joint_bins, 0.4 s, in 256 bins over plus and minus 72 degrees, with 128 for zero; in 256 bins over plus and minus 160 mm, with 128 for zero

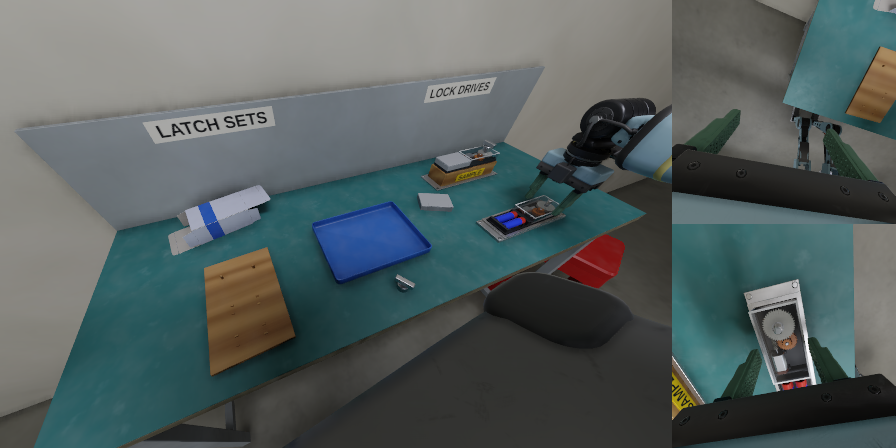R joints 100 95 -71 75 -88 88 -105, 351 -723 52, 0 0 -100, -99 11 0, 62. L joints 19 128 33 112 130 -90 37, 403 338 274, 0 0 -100, 0 -100 0, 110. Torso joints 346. Base. Head -28 46. Camera 206 -37 428, 62 -32 -72, -46 -89 0

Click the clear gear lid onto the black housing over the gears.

128 128 128 128 128 128 128 9 128 128 128 128 128 128 128 255 128 128 128 128 128 128
